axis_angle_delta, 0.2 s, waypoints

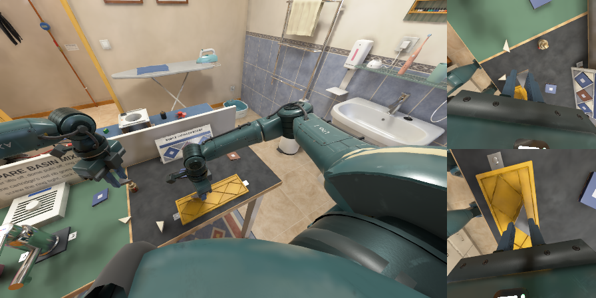R 403 -110 884, 1 -1 -100, 100 1 1, 28. L 497 116 1013, -1 0 -100, 79 -61 -1, 21. Base. Camera 101 -40 1406, 63 -35 -69, -48 -88 0

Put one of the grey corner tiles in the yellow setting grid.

right position: -0.4 0.2 -0.6; rotation: 0.00 0.00 -1.00 2.0; gripper: 2.2
left position: 0.0 0.0 0.0; gripper: 1.5
